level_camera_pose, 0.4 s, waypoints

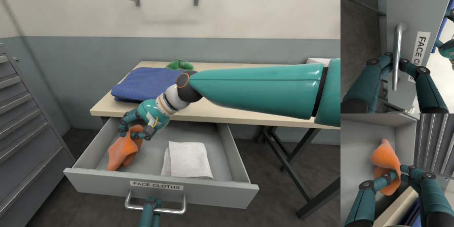R -124 287 312, -73 68 8, -68 -73 6, 4, tips 0 -8 142, 12 13 146, -12 13 146. L -42 372 154, 9 31 95, 2 -95 31, 0, tips 0 1 143, 12 0 145, -12 -1 144. Base. Head 6 34. Camera 1060, 0 56 83, 100 0 0
R469572328427568508432427506004t500500500i500500500m500500500 L490593289509531595502405531000t500500500i500500500m500500500 B500500500 E500500

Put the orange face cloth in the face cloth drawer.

R477576327426566508434425506000t500521488i500479489m500480490 L489593288509531595502405531000t500477484i500518489m500516491 E499500
